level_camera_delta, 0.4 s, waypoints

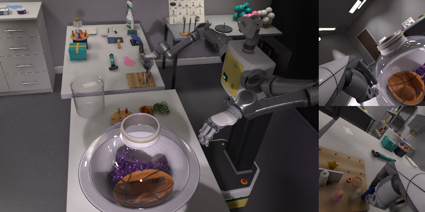R -35 1150 1934, -3 100 1, -95 -4 30, 3, tips 16 37 134, 17 66 135, 7 47 73, -11 44 64. L 225 806 811, -35 91 -23, 76 42 49, 8, tips 17 -38 134, 25 -62 136, 7 -63 135, -12 -64 131. Base. Camera 1204, 3 62 78, 100 -5 0

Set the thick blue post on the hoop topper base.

R500440490500500500497t501512497i502490497m500501495r500502496 L500500500500502500501t500501500i500499500m500499500r500500500 B501500500
